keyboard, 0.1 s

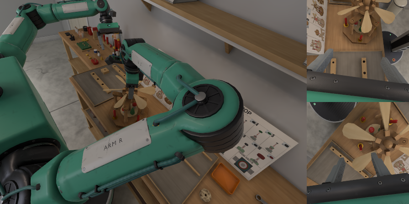R -38 469 470, -4 100 0, -11 -1 99, 60. L -175 445 801, 32 79 -53, -85 -1 -52, 110. Base. Camera 773, 11 74 66, 99 -14 0

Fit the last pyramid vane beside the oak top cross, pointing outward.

R> d9 r6 s21 z40
